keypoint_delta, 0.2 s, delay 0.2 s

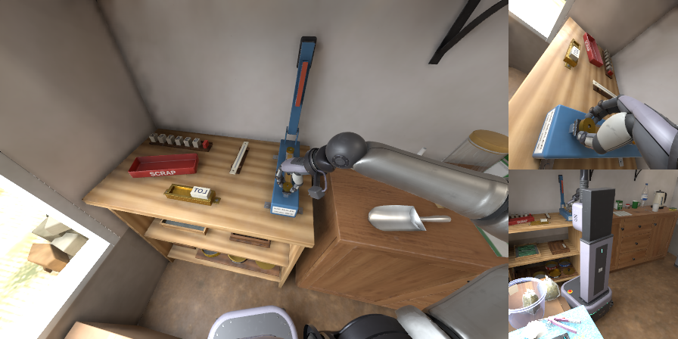R 96 385 307, 1 100 -1, -74 1 68, 20, tips 14 23 104, 20 55 105, 5 56 105, -9 36 47. Base. Head -7 46. Camera 1282, 0 72 70, 100 0 0

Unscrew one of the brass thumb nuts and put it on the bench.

R501499501509501514483500492t499496500i500504500m500503500r500500501 B500500500
